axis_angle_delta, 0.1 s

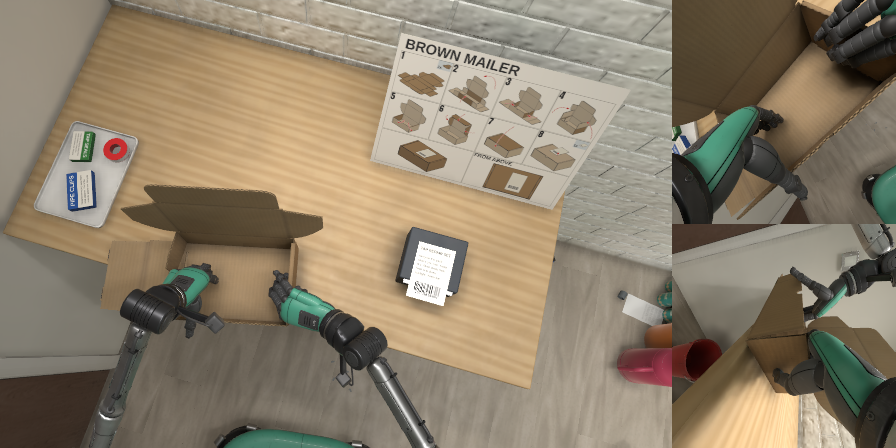R 613 38 888, 65 26 -72, -15 97 21, 9, tips 21 42 122, 21 63 124, 5 68 124, -13 67 121, -28 89 109. L 552 220 893, -32 3 -95, -94 10 32, 96, tips 15 16 122, 21 -106 124, 4 -106 126, -12 -106 122, -28 -102 104. Base. Camera 504 -63 1874, 25 4 -97, 15 -99 0

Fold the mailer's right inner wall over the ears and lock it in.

right position: 0.0 0.1 -0.3; rotation: 0.78 -0.57 0.26 0.2; gripper: 0.0; thumb: 0.1 0.8 -0.3; index: 0.0 -0.1 -0.1; middle: 0.0 0.0 0.0; ring: 0.0 -0.2 0.0; little: 0.0 0.0 0.0
left position: 0.3 0.0 -1.5; rotation: -0.04 -0.88 -0.48 0.1; gripper: 9.3; thumb: 0.0 -0.4 0.2; index: 0.0 0.0 0.0; middle: 0.0 0.0 0.0; little: -0.1 -0.3 -0.2
